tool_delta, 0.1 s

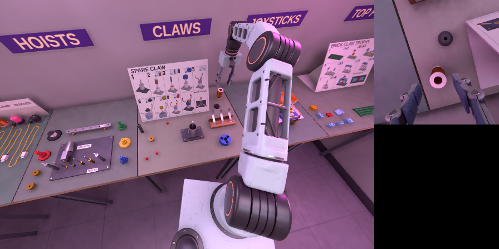R 222 540 680, 0 100 -1, -98 0 -19, 58. Camera 1520, 0 83 56, 100 0 0

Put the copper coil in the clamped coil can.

R490499518501499499500
